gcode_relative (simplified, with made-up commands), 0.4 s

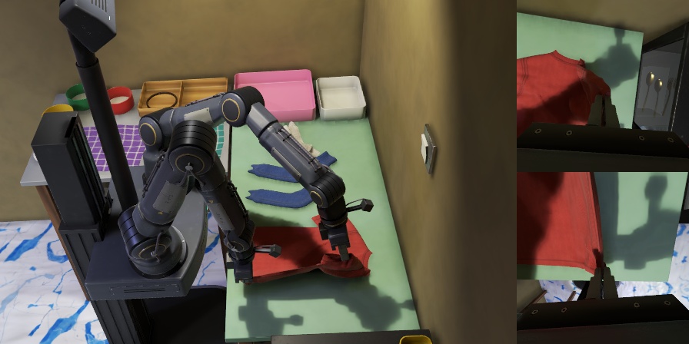R 296 -188 77, 0 14 -99, 1 -99 -14, 3. L 563 -187 157, 21 -13 -97, -1 -99 13, 3. Base. Camera 391 -1149 1368, -3 73 -68, 100 -2 -6

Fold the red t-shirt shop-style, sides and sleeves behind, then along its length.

T1 G91 G1 X-1.7 Y-11.1 Z-5.4 A2.0 B-0.3 C0.0 S1.9
T2 G91 G1 X-0.7 Y-19.2 Z-6.1 A-1.0 B-0.1 C0.1 S4.2
